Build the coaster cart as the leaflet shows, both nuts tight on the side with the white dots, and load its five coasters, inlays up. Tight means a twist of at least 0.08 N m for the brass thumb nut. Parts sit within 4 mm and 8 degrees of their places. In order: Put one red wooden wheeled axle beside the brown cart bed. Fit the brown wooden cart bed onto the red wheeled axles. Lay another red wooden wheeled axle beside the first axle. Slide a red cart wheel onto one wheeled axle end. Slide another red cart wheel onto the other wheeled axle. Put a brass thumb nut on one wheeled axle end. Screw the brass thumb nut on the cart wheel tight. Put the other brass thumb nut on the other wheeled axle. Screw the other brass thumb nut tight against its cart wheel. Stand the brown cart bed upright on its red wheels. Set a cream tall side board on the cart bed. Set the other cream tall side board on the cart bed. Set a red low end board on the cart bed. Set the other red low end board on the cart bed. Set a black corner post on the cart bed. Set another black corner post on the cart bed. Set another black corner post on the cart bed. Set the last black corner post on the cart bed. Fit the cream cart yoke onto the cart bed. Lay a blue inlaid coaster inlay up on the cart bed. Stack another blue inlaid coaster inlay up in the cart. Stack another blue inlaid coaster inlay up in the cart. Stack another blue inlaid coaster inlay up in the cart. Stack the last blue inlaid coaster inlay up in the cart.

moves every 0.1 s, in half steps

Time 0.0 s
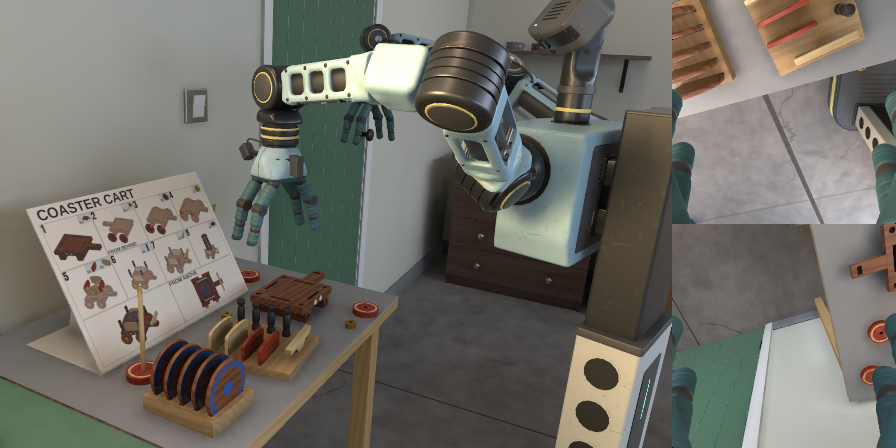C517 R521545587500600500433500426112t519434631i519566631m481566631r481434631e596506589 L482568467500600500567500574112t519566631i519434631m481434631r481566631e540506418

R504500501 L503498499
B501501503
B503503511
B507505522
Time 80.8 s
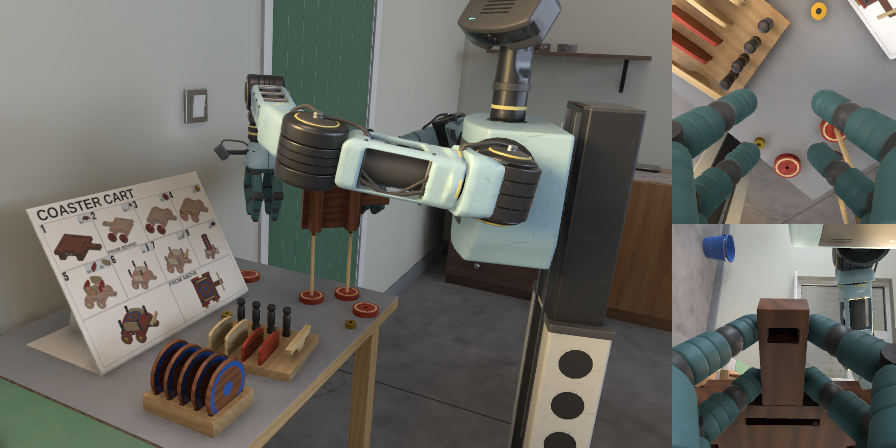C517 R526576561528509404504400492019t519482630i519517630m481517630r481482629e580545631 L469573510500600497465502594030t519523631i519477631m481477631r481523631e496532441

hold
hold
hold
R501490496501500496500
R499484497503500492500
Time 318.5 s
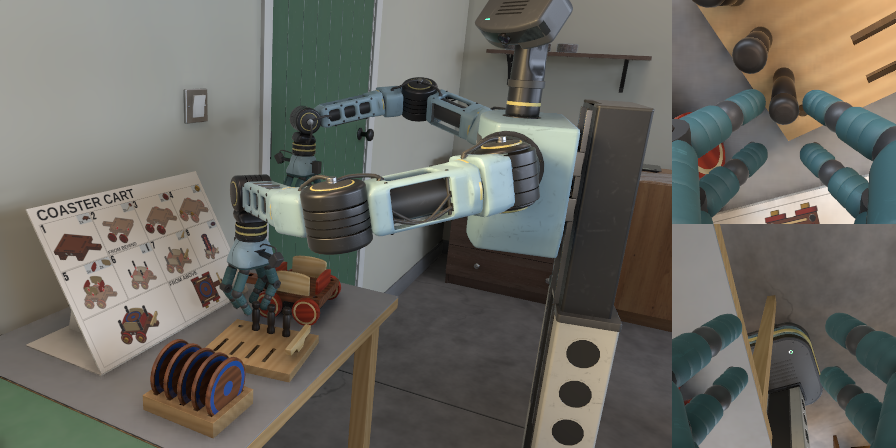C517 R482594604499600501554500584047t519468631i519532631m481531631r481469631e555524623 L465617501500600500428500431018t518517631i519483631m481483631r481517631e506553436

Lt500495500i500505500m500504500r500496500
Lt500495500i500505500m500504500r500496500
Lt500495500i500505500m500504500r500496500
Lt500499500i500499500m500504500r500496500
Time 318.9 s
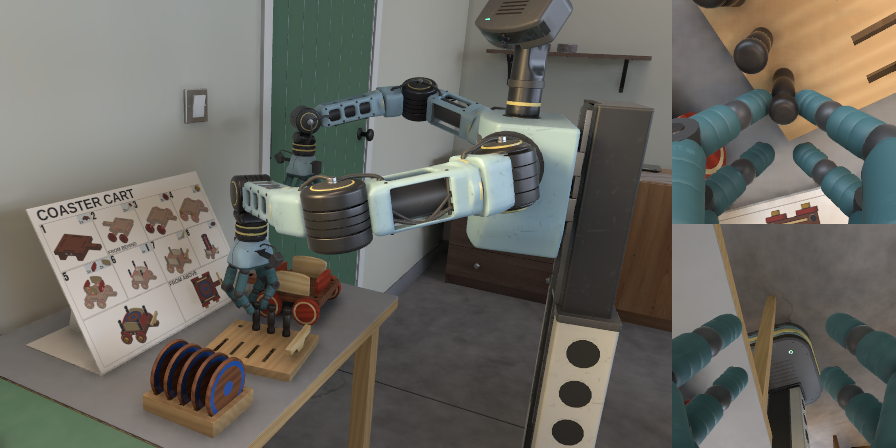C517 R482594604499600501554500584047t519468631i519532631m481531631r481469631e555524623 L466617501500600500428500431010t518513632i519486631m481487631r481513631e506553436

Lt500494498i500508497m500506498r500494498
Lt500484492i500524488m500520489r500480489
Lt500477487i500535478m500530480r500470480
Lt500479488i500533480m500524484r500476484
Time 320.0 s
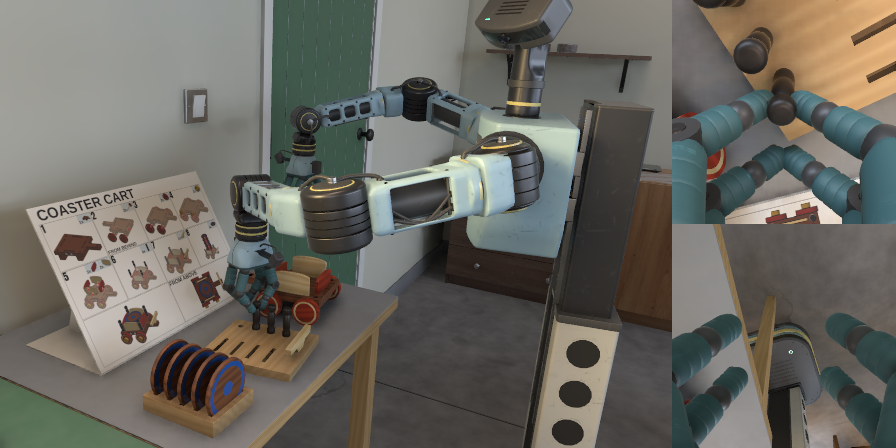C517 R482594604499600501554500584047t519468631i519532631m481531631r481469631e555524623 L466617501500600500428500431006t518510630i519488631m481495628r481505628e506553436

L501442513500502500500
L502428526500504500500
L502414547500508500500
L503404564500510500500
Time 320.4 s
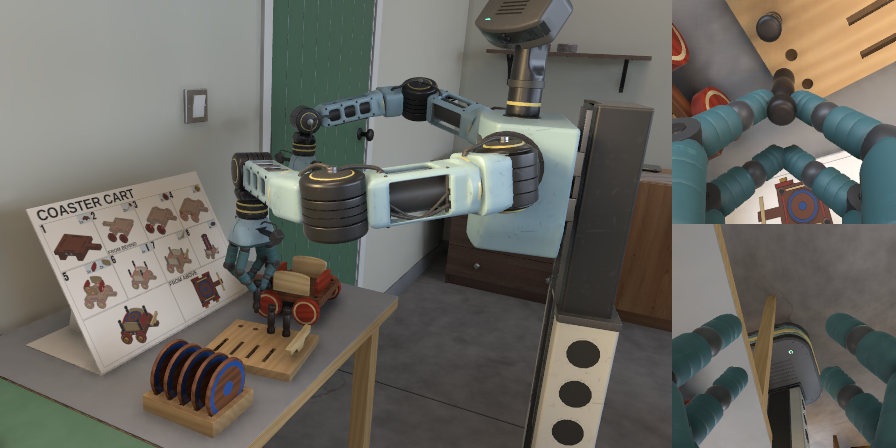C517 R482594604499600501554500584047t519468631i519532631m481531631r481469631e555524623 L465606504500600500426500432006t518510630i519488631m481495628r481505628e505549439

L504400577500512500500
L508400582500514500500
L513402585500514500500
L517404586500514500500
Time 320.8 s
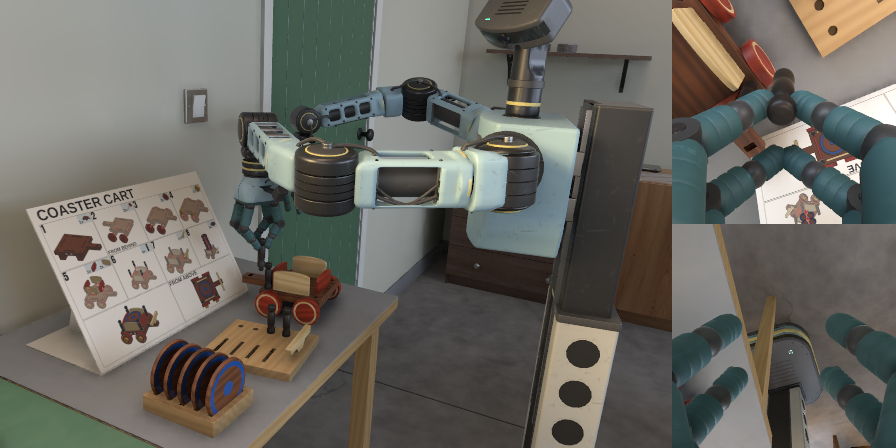C517 R482594604499600501554500584047t519468631i519532631m481531631r481469631e555524623 L466591516500600500422500437006t518510630i519488631m481495628r481505628e501542451

L521408591500514500500
L524414593500514500500
L528430598502514501500
L532450600502514501500
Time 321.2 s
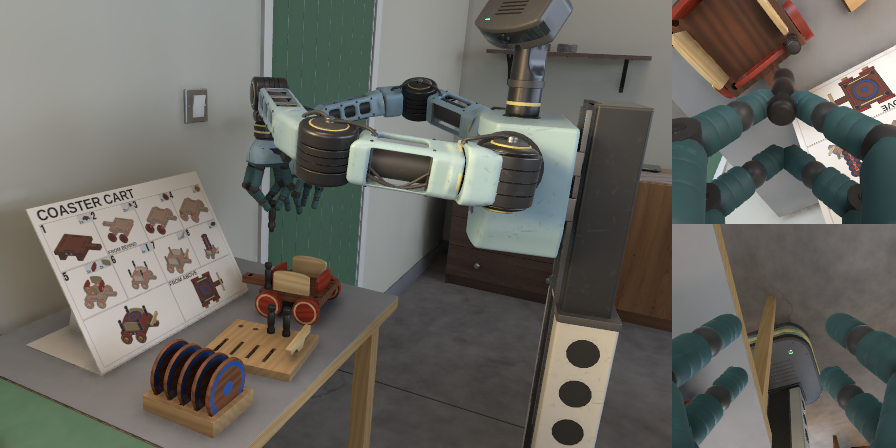C517 R482594604499600501554500584047t519468631i519532631m481531631r481469631e555524623 L469573535501600500416500445006t518510630i519488631m481495628r481505628e501534467

L533490592502514501500
L531530580502514501500
L525574560502512501500
L520602542502512501500
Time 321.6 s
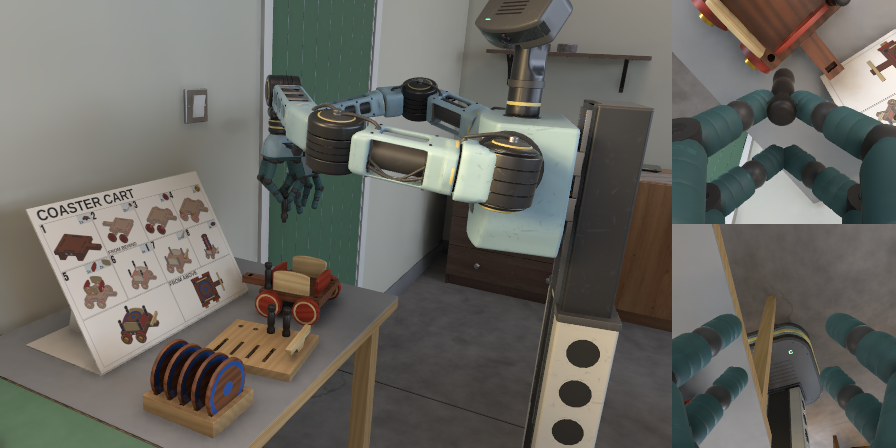C517 R482594605499600501554500584047t519468631i519532631m481531631r481469631e555524623 L474574548501600499413500452006t518510630i519488631m481495628r481505628e504534480

L512618525
L508620513
L505606503
L504584501
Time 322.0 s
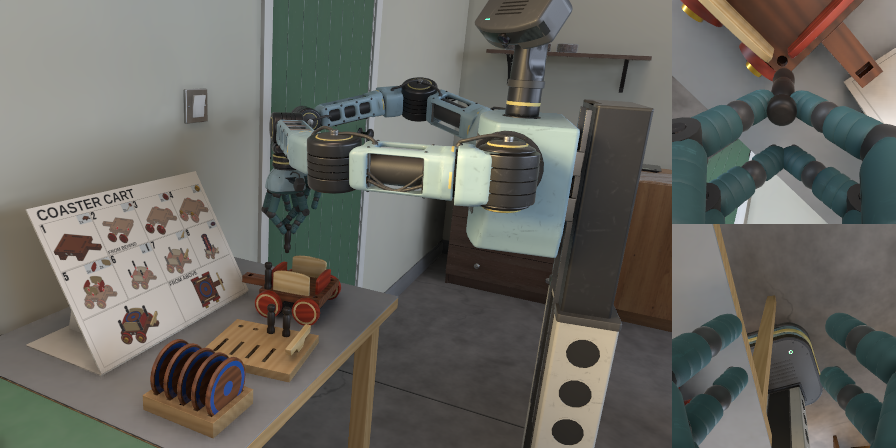C517 R482594605499600501554500584047t519468631i519532631m481531631r481469631e555524623 L476594554501600500411500455006t518510630i519488631m481495628r481505628e504543482

L502550497
L502522497
hold
hold
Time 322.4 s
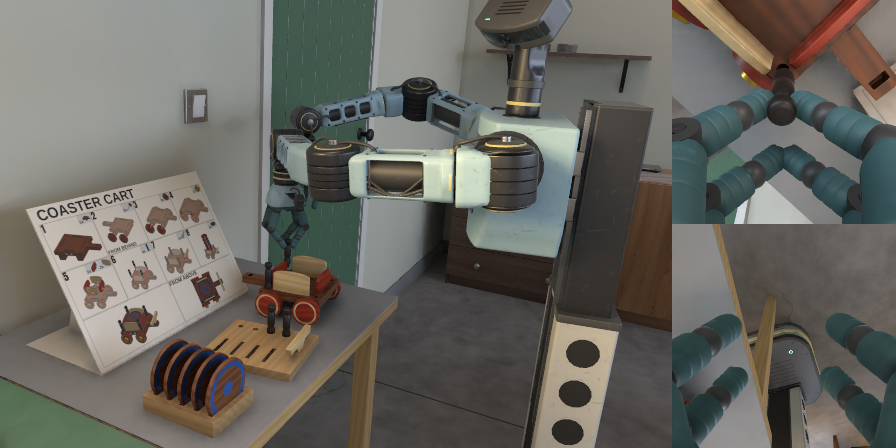C517 R482594605499600501554500584047t519468631i519532631m481531631r481469631e555524623 L476602554500600500411500455006t518510630i519488631m481495628r481505628e504547482

L502500497
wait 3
L502500497t500481490i500532480
hold
hold
L502510497
L502518497
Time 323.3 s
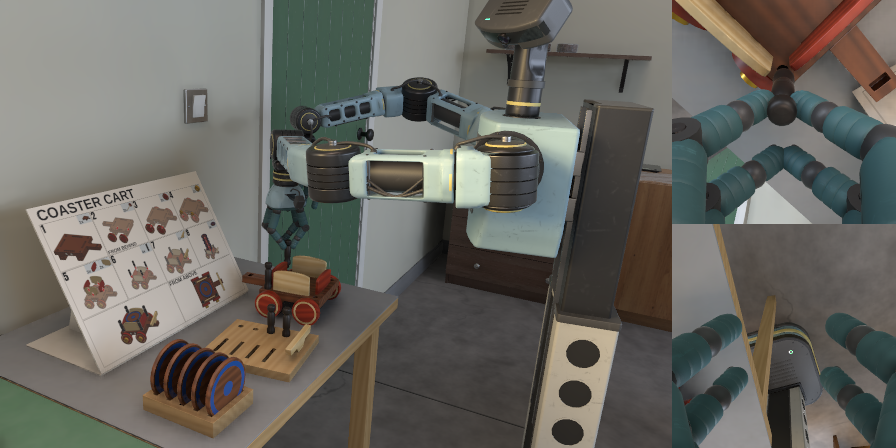C517 R482594605499600501554500584047t519468631i519532631m481531631r481469631e555524623 L476603554500600500411500455006t518510630i519488631m481495628r481505628e504547482

L502522497
L501516498
L501510498
hold
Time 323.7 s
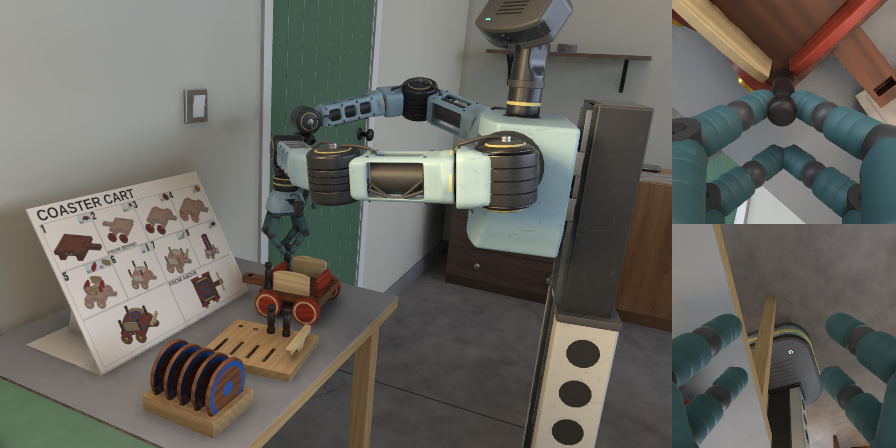C517 R482594605499600501554500584047t519468631i519532631m481531631r481469631e555524623 L476606554500600500411500455005t518510630i519488631m481495628r481505628e504548482

hold
hold
L502496497i500533479m500523485r500477485
L502488497
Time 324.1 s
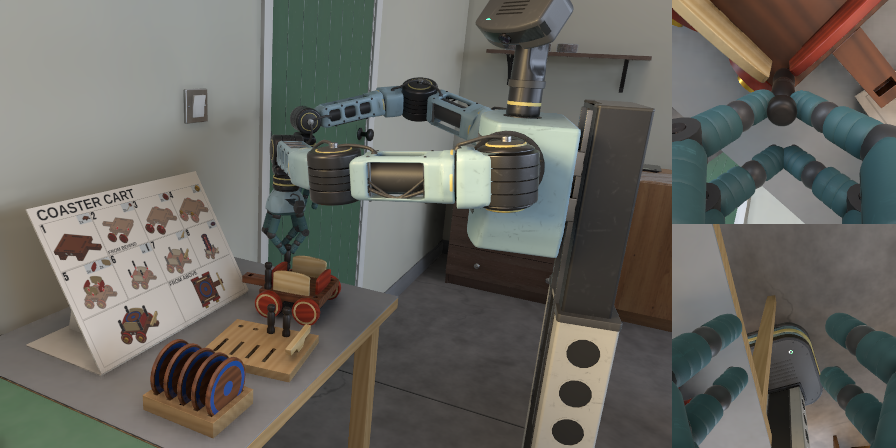C517 R482594605499600501554500584047t519468631i519532631m481531631r481469631e555524623 L476606554500600500411500455005t518510630i519488631m481495628r481505628e504548482

hold
L501490498
hold
hold
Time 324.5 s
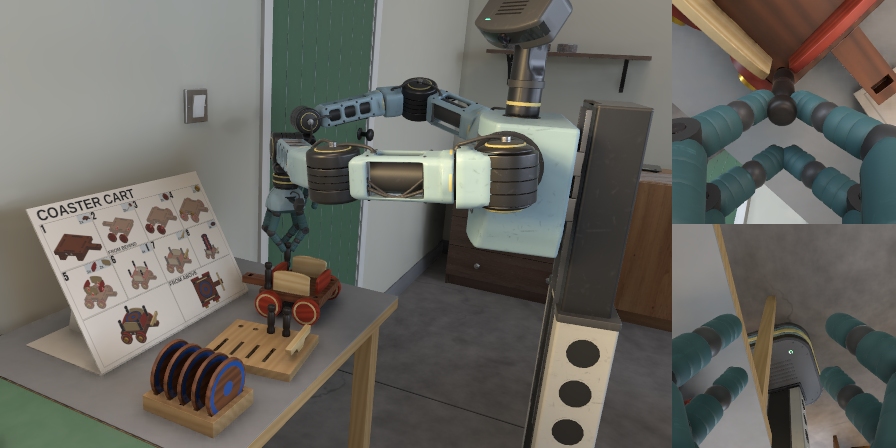C517 R482594605499600501554500584047t519468631i519532631m481531631r481469631e555524623 L476604554500600500411500455005t518510630i519488631m481495628r481505628e504547482

hold
L502504497503500499500
L502508497
L502510497
L503510499
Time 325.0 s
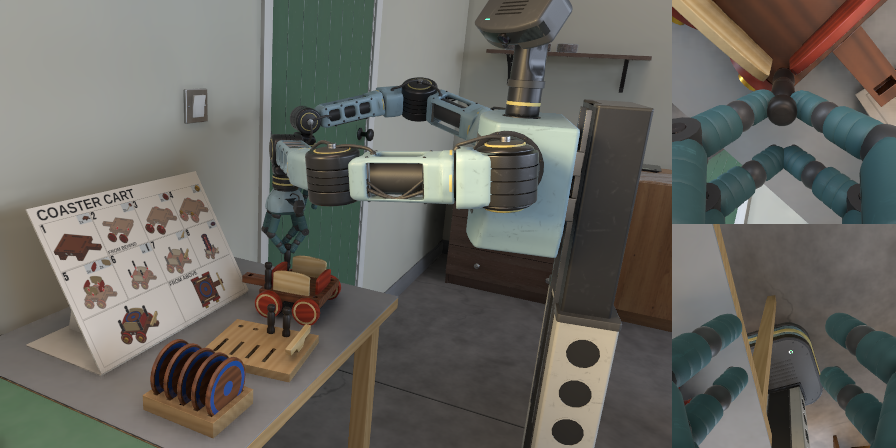C517 R482594605499600501554500584047t519468631i519532631m481531631r481469631e555524623 L476605554501600501411501455005t518510630i519488631m481495628r481505628e504548481

hold
hold
L502500497
hold
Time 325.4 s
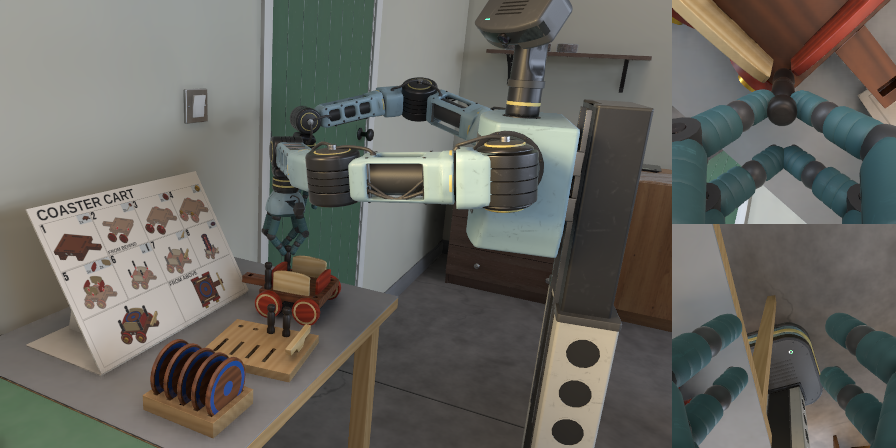C517 R482594605499600501554500584047t519468631i519532631m481531631r481469631e555524623 L476606554501600501411501455005t518510630i519488631m481495628r481505628e504549482

hold
L502504497
L502510497t500485494i500526486m500518490r500482490
Lt500495498i500509496m500506497r500494497
Lt500501500i500499500m500499500r500501500
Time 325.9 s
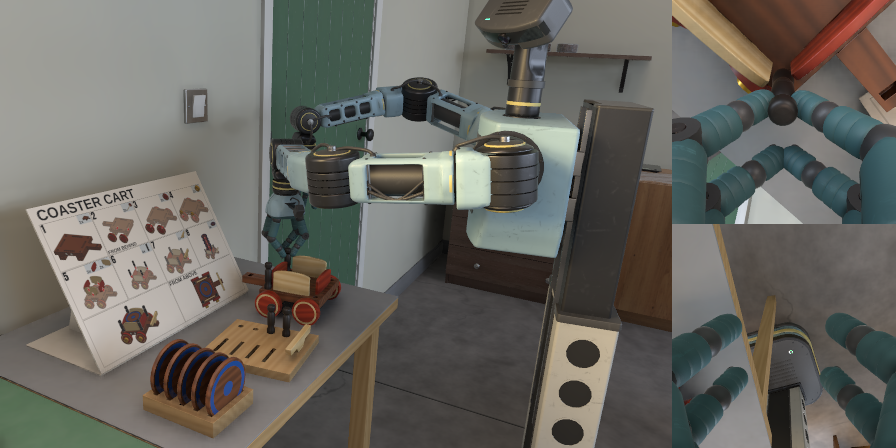C517 R482594605499600501554500584047t519468631i519532631m481531631r481469631e555524623 L476608554501600501411501455006t518510631i519488631m481495628r481505628e504549481

L501500498t500503500i500497500m500497500r500503500
Lt500505500i500495500m500495500r500505500
Lt500508500i500493500m500491502r500509502
Lt500507500m500490502r500510502
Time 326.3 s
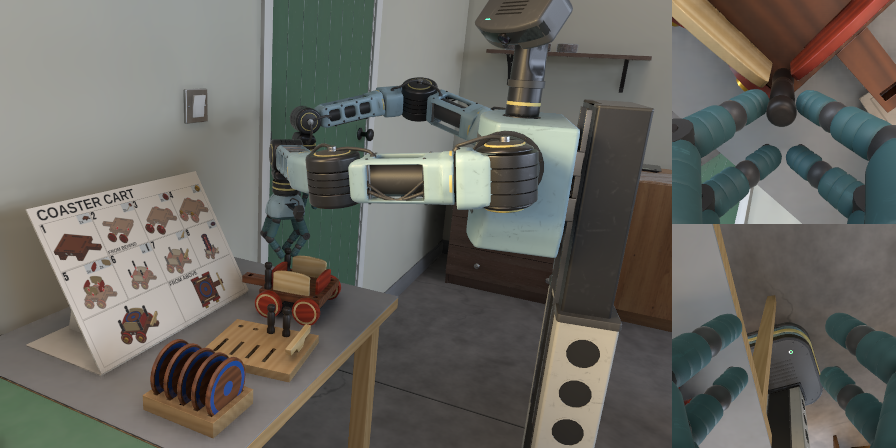C517 R482594605499600501554500584047t519468631i519532631m481531631r481469631e555524623 L476608554501600501411501455017t518516631i519483631m481489628r481511628e504549482

Lt500504500i500497500m500492502r500508502
Lm500494501r500505501
Lm500497501r500503501
Lm500498501r500502501
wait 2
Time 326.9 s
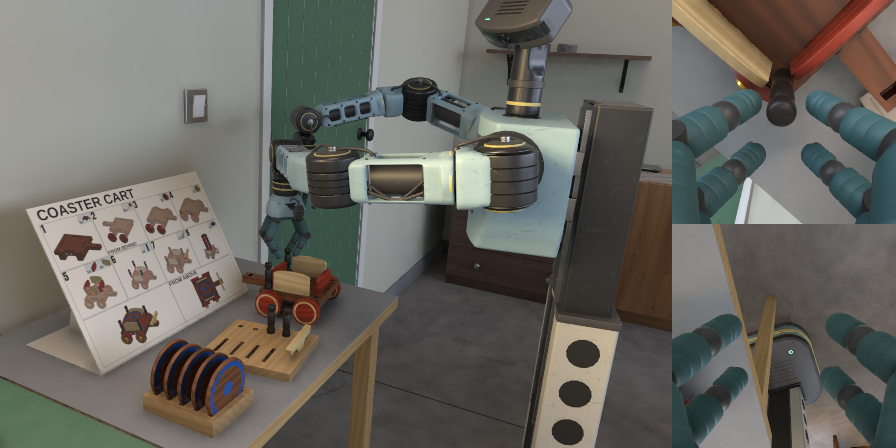C517 R482594605499600501554500584047t519468631i519532631m481531631r481469631e555524623 L476608554501600501411501455024t518520631i519480631m481480631r481519631e504549482

L502474497r500501500
L502452494t500501500m500499500r500501500
L501444474501498498500
L499454447500494500500
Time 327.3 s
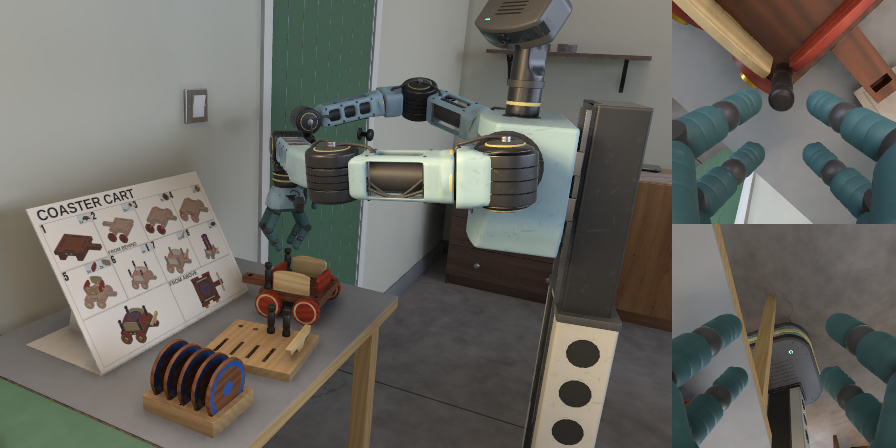C517 R482594605499600501554500584047t519468631i519532631m481531631r481469631e555524623 L476603553501600501411501455024t518520631i519480631m481480631r481520631e503547480

L497470411500488500500
L494486386500482500500
L494500369498480499500
L494508364498480499500i500501500m500501500r500499500
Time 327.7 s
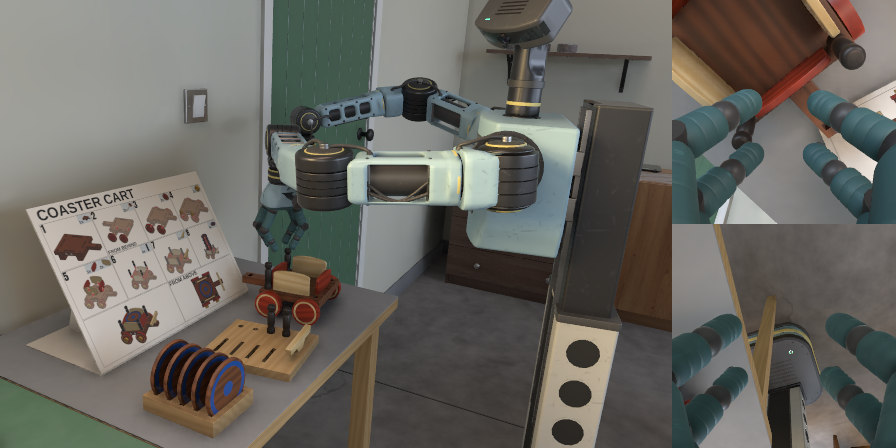C517 R482594605499600501554500584047t519468631i519532631m481531631r481469631e555524623 L475598536500600502415501447025t518521631i519480631m481479631r481520631e501546462

L494514364497480498500t500499500i500501500r500499500
L494518364497480498500i500500501r500500501
L495522367497480498500i500499500r500501500
L495528374497480498500
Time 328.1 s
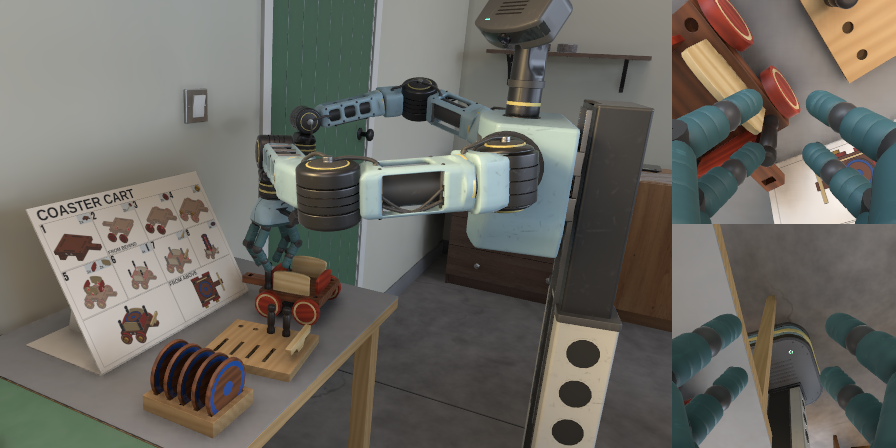C517 R482594604499600501554500584047t519468631i519532631m481531631r481469631e555524623 L474601513500600501422500438024t518520631i519480631m481480631r481520631e504547441

L497532397497484498500
L498532424498488499500
L500524457498492499500
Li500501500
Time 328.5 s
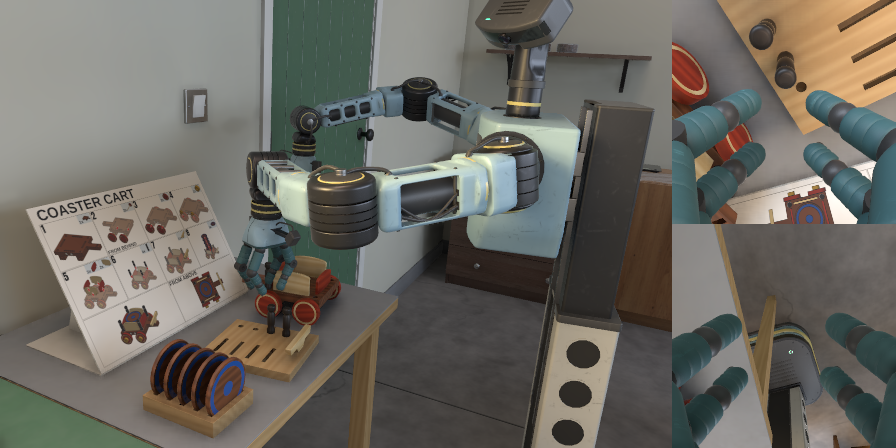C517 R482594604499600501554500584047t519468631i519532631m481531631r481469631e555524623 L473606498500600501427501431024t518520631i519479631m481480631r481521631e508549430

hold
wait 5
L502498501
hold
hold
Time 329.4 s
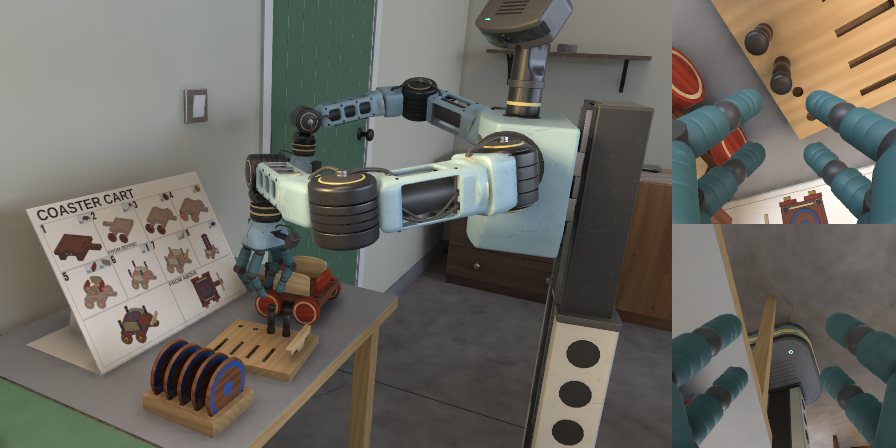C517 R482594604499600501554500584047t519468631i519532631m481531631r481469631e555524623 L473607498500600500428500431023t518520631i519480631m481480631r481521631e509549430

hold
L503522502
L504542505
L502556504
L501550503
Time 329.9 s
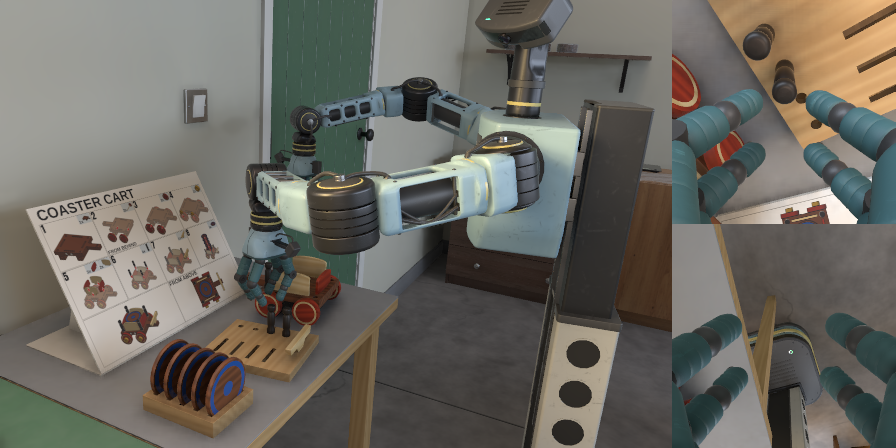C517 R482594604499600501554500584047t519468631i519532631m481531631r481469631e555524623 L473612498501600500428500431023t518520631i519480631m481480631r481521631e508551431

L503536499
L503520499
hold
hold
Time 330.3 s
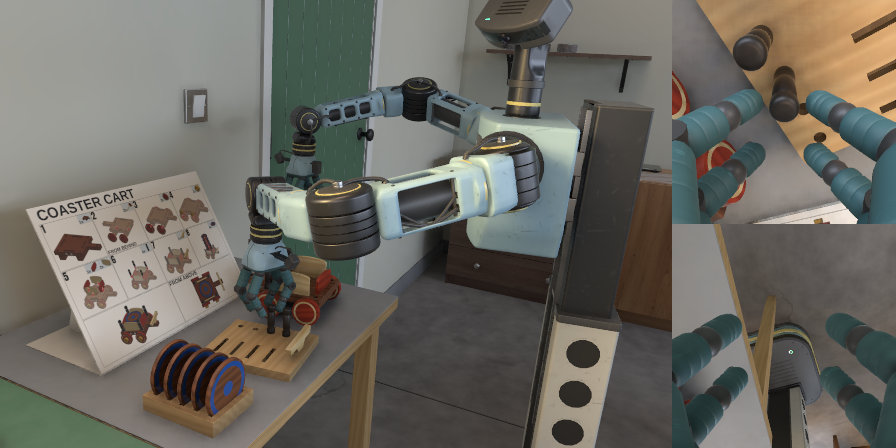C517 R482594604499600501554500584047t519468631i519532631m481531631r481469631e555524623 L473617499501600500428500431023t518520631i519480631m481480631r481521631e509553431

hold
Lt500496500i500505500m500505500r500495500
hold
Lt500496500m500505500r500495500
Lt500496500i500505500m500505500r500495500
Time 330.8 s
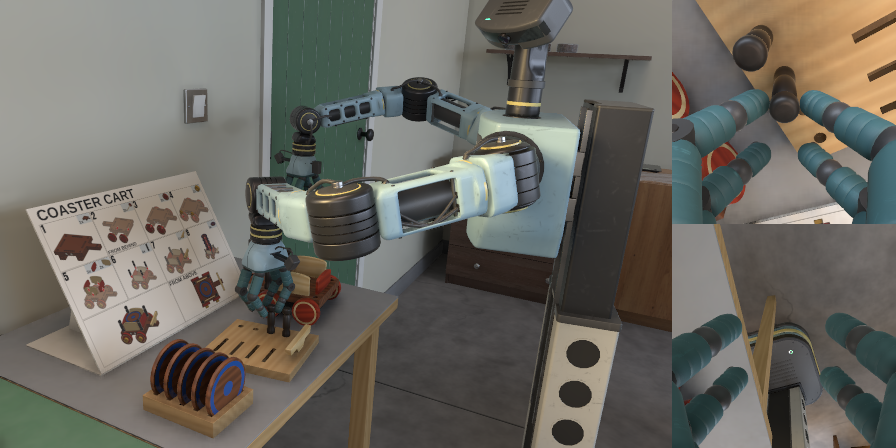C517 R482594604499600501554500584047t519468631i519532631m481531631r481469631e555524623 L473617499500600500428500431016t518517631i519484631m481484631r481517631e509553431

Lt500496500i500505500m500505500r500495500
Lt500496500m500505500r500495500
Lt501500500i500501500m500501500r500499500
Lt500490495i500517492m500515492r500485492
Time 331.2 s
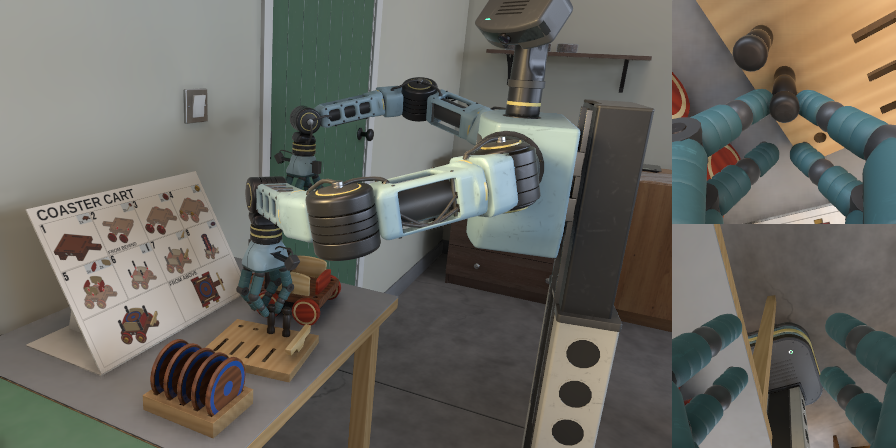C517 R482594604499600501554500584047t519468631i519532631m481531631r481469631e555524623 L473617499500600500428500431010t519513631i519487631m481489631r481512631e509553431

Lt500480489i500531481m500529482r500471482
Lt500475486i500537474m500533476r500467476
Lt500476486i500536474m500530477r500470478
Lt500475485i500537472m500531476r500469476
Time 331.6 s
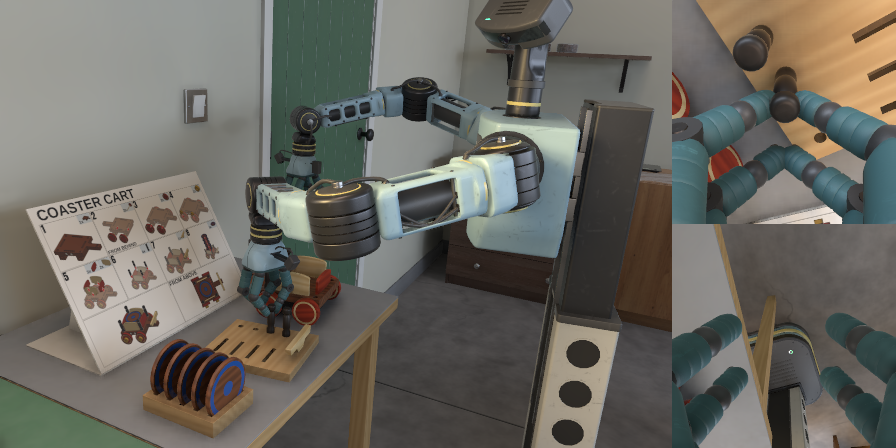C517 R482594604499600501554500584047t519468631i519532631m481531631r481469631e555524623 L473617499500600500428500431005t519511629i519490630m481496628r481505628e509553431

hold
Li500537472m500531475
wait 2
L503482499
L504462501
L507438507
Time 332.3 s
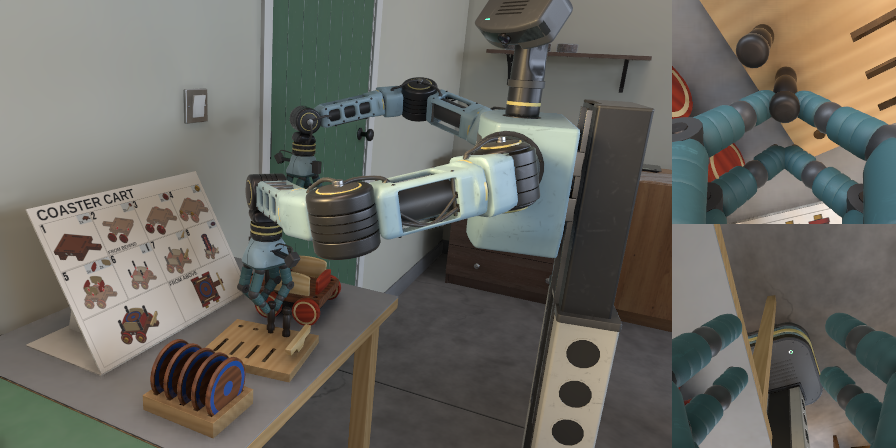C517 R482594604499600501554500584047t519468631i519532631m481531631r481469631e555524623 L473615499500600500428500431005t519511629i519490630m481496628r481505628e509552431

L513422516e491466506
L522404529500502500500
L533392541500504500500
L542386549500510500500
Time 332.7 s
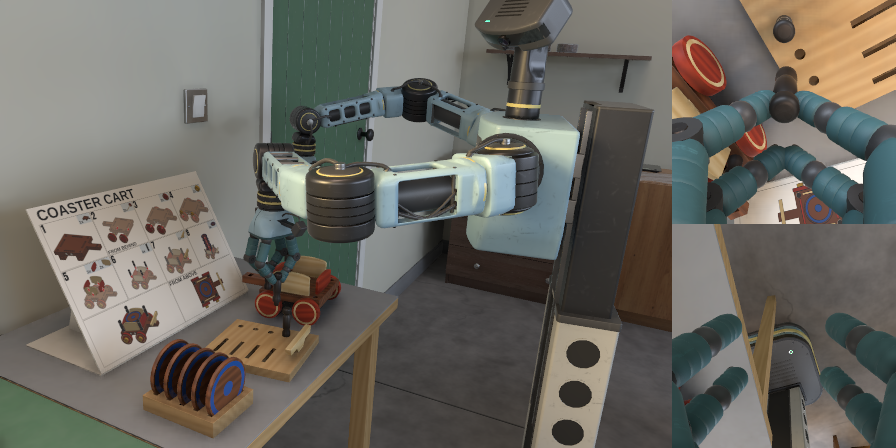C517 R482594604499600501554500584047t519468631i519532631m481531631r481469631e555524623 L475602502500600500427500431005t519511629i519490630m481496628r481505628e507546432

L548386554498516499500
L552390556498518499500
L556400557498520499500
L557430552500518500500
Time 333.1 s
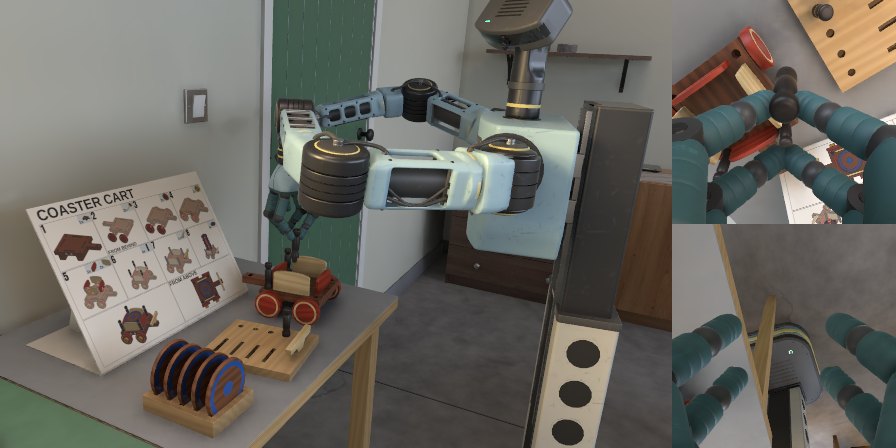C517 R482594604499600501554500584047t519468631i519532631m481531631r481469631e555524623 L484581512500600500421500439005t519511629i519490630m481496628r481505628e504539439

L553468547500516500500
L545522537500516500500
L534566528501516498500
L523600516501516498500
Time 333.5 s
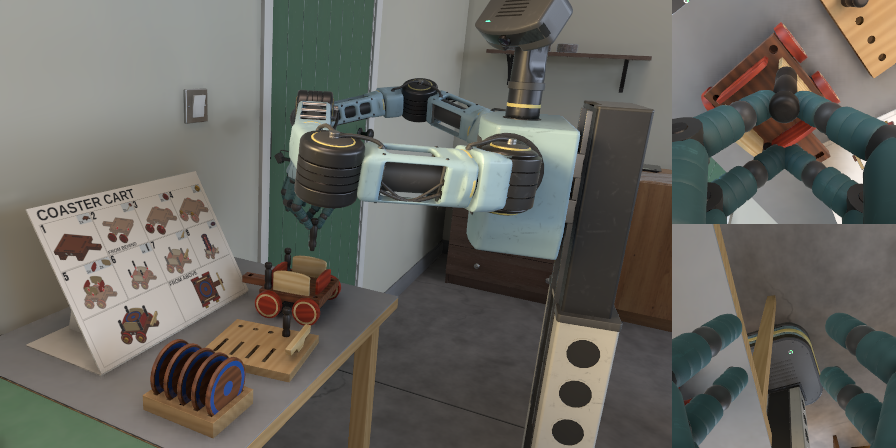C517 R482594605499600501554500584047t519468631i519532631m481531631r481469631e555524623 L492579519499600499416499446005t519511629i519490630m481496628r481505628e502539445

L516614508501516498500
L511604502500514500500
L507584500502512501500
L503550499
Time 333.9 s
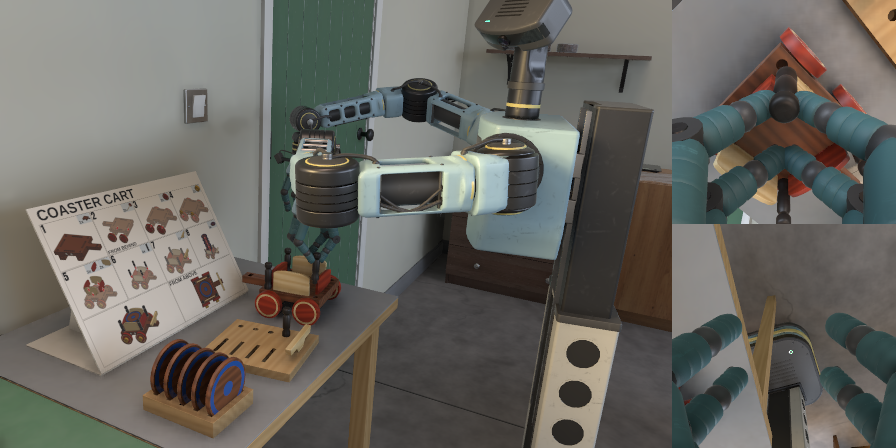C517 R482594604499600501554500584047t519468631i519532631m481531631r481469631e555524623 L494599521500600499411500454005t519511629i519490630m481496628r481505628e503547445

hold
hold
hold
hold
L504510501499500497500
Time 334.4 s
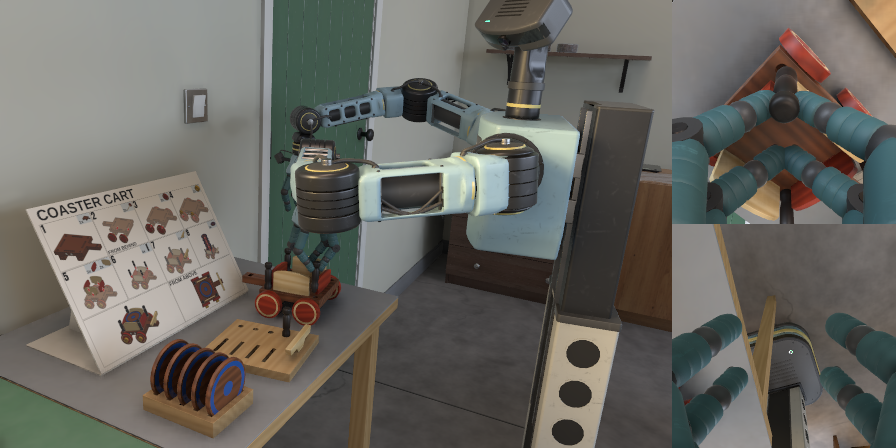C517 R482594604499600501554500584047t519468631i519532631m481531631r481469631e555524623 L494602521500600500410500456005t519511629i519490630m481496628r481505628e503548445

L505520503501500496500t500476486i501538471
L505524503
L502520501
hold
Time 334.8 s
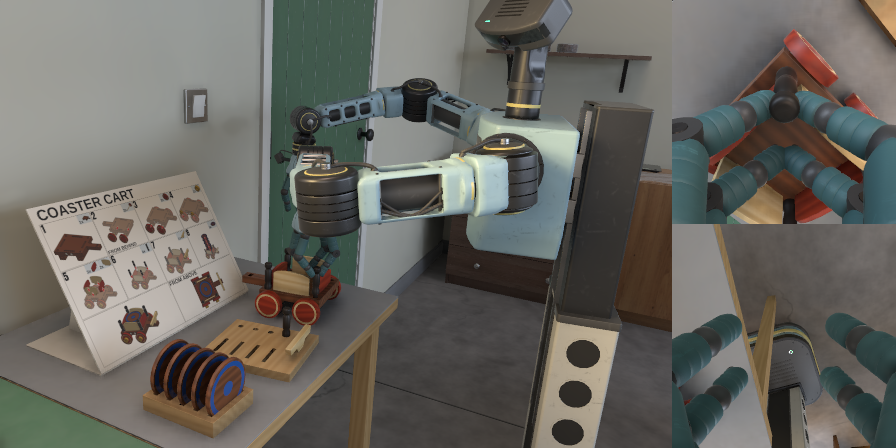C517 R482594604499600501554500584047t519468631i519532631m481531631r481469631e555524623 L494606521502600500410502456005t519511629i519490630m481496628r481505628e503550445

hold
L503500499
hold
hold
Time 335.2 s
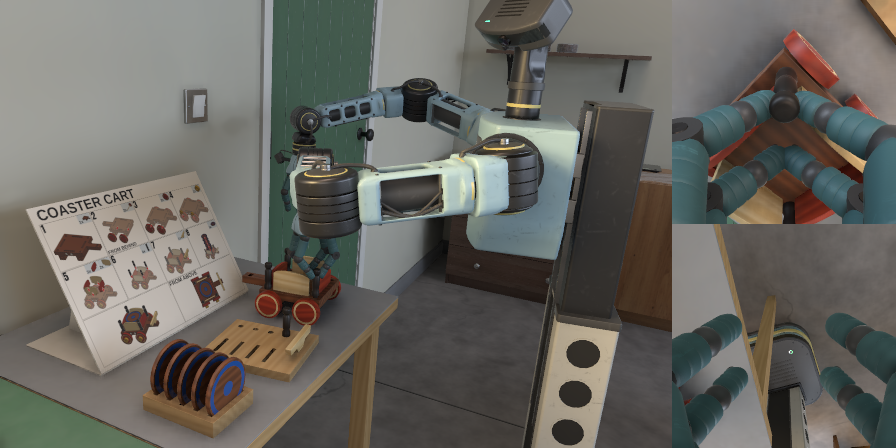C517 R482594604499600501554500584047t519468631i519532631m481531631r481469631e555524623 L494607521502600500410502456005t519511629i519490630m481496628r481505628e503550445

L501504498
L501508498t500481490i501530480m500525483r500475483
L501508498t500493497i500511495m500509495r500491495
Lt500501500i500499500m500499500r500501500
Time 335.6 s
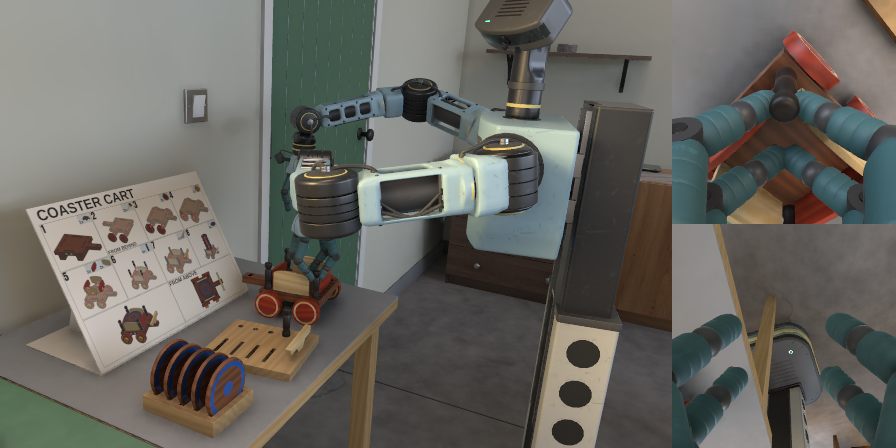C517 R482594604499600501554500584047t519468631i519532631m481531631r481469631e555524623 L494608521502600500410502456006t519511629i519489630m481496628r481506628e503551445

Lt500503500i500497500m500497500r500503500
Lt500505500i500496500m500495500r500505500
Lt500507501i500493500m500490501r500508501
Lt500508501i500493500m500489502r500509502
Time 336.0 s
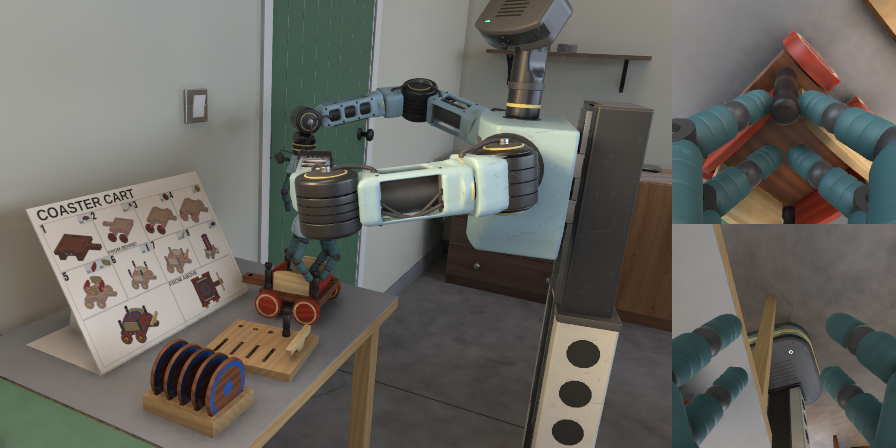C517 R482594604499600501554500584047t519468631i519532631m481531631r481469631e555524623 L494608521502600500410502456013t519515629i519486630m481492628r481510628e503551445

Lt500503501m500491502r500508502
Li500498501m500494502r500506502
hold
hold
hold
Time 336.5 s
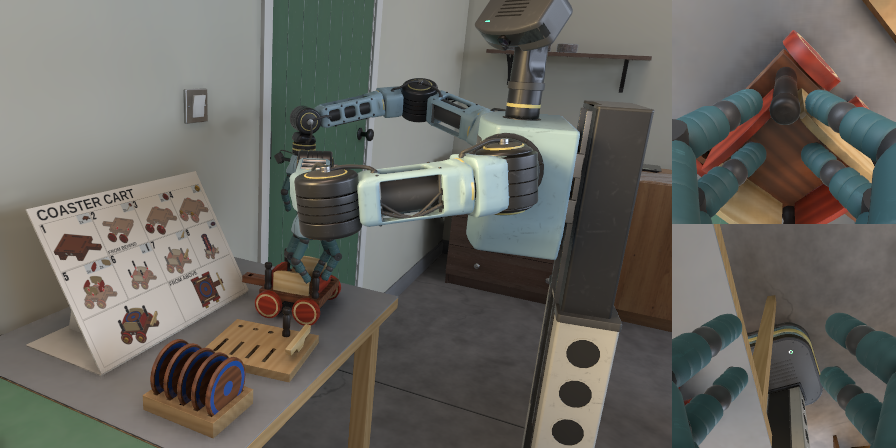C517 R482594604499600501554500584047t519468631i519532631m481531631r481469631e555524623 L494608521502600500410502456023t519520631i519480631m481481631r481519631e503551445

L503474499
L502452497500502500500
L497442486500512500500
L492452473500522500500
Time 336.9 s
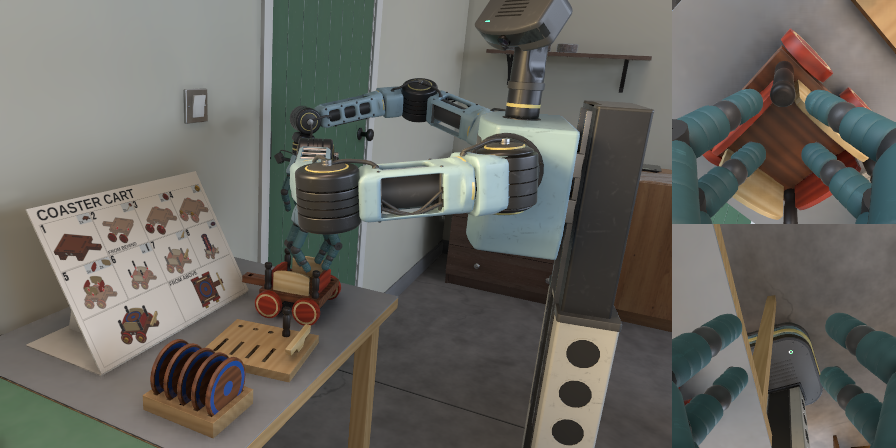C517 R482594605499600501554500584047t519468631i519532631m481531631r481469631e555524623 L494601520502600500409502459023t519520631i519480631m481481631r481519631e503548445

L486464457500534500500
L482476445499540502500
L479486438499544502500
L478494435499546502500
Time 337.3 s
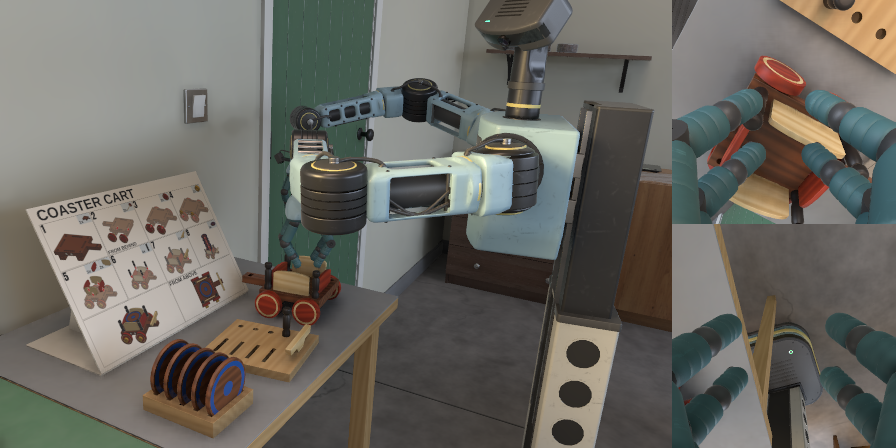C517 R482594604499600501554500584047t519468631i519532631m481531631r481469631e555524623 L490597511501600500402501482023t519520631i519480631m481481631r481519631e505546437

L478502435499546502500
L479510438499546502500e521492454
L480522443499546502500e522498457
L483532450500544500500
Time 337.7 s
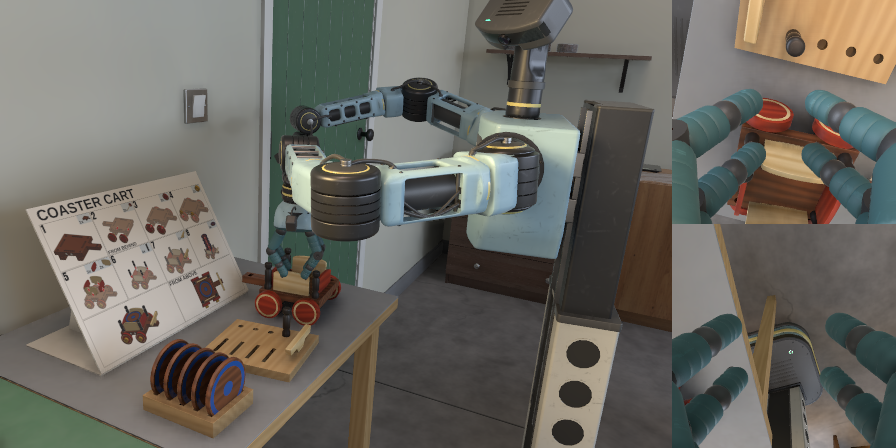C517 R482594604499600501554500584047t519468631i519532631m481531631r481469631e555524623 L487598502500600500400500506023t519520631i519480631m481481631r481519631e509545429

L490544465500540500500
L494548477500534500500
L498536489499522502500
hold
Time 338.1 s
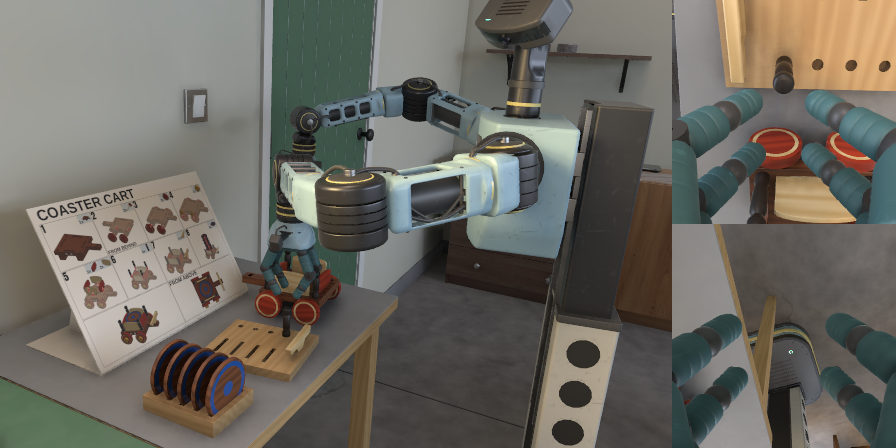C517 R482594604499600501554500584047t519468631i519532631m481531631r481469631e555524623 L485607497500600500404501528023t519520631i519480631m481481631r481519631e511548425

hold
hold
hold
L504520501
L505542503
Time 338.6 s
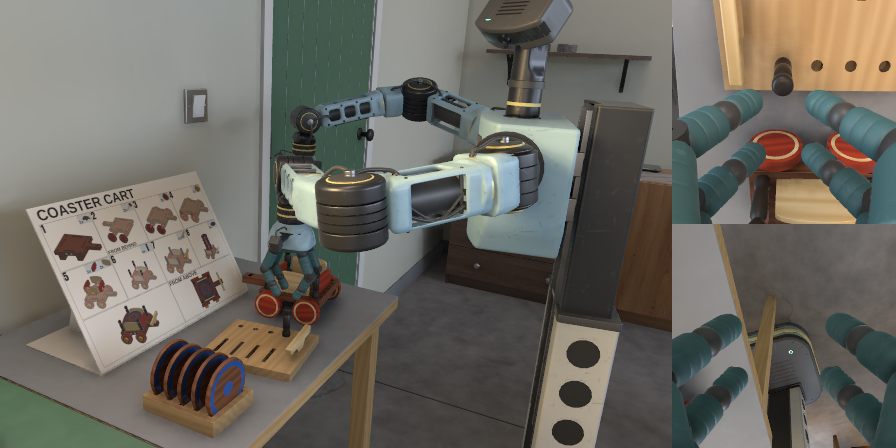C517 R482594604499600501554500584047t519468631i519532631m481531631r481469631e555524623 L485607497500600500404500528023t519520631i519480631m481481631r481519631e511548425

L505556503
L503552502
L504536501
L503520499
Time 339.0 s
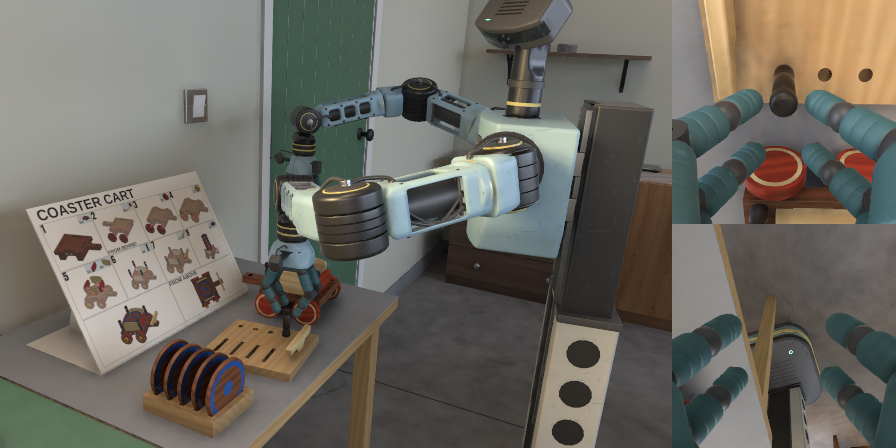C517 R482594604499600501554500584047t519468631i519532631m481531631r481469631e555524623 L485616497500600499404500528023t519520631i519480631m481481631r481519631e511551426

hold
hold
hold
L503498499t500496501i500506500m500505500r500495500
hold
